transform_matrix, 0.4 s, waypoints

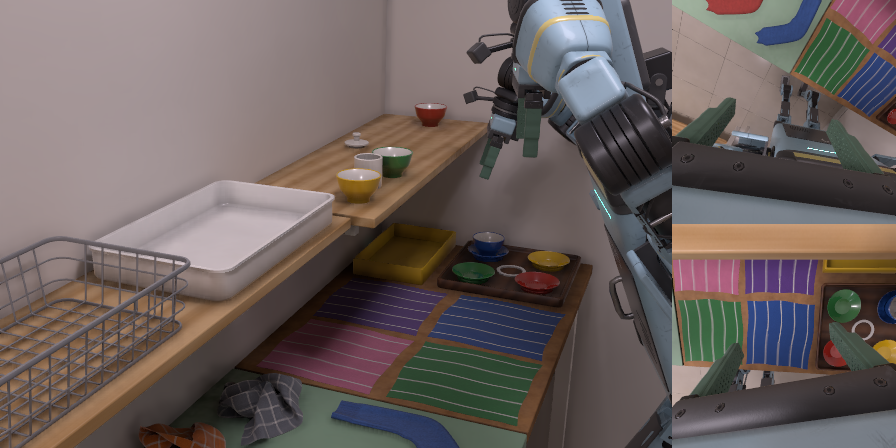R 340 -349 353, 28 0 -96, -4 -100 -1, 104. L 313 188 542, 0 0 -100, 0 -100 0, 110. Base. Camera 451 1475 842, 11 -94 -33, -99 -12 0
right matrix: 0.958 -0.040 0.284 0.340 -0.043 -0.999 0.001 -0.349 0.283 -0.013 -0.959 0.353; gripper: 0.104
left matrix: 1.000 0.000 0.000 0.313 0.000 -1.000 0.000 0.188 0.000 0.000 -1.000 0.542; gripper: 0.110
base: 0.000 0.000 0.000

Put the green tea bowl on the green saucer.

right matrix: 0.925 0.155 0.348 0.400 0.141 -0.988 0.065 -0.266 0.353 -0.011 -0.935 0.439
left matrix: 1.000 0.000 0.000 0.313 0.000 -1.000 -0.001 0.189 0.000 0.001 -1.000 0.542
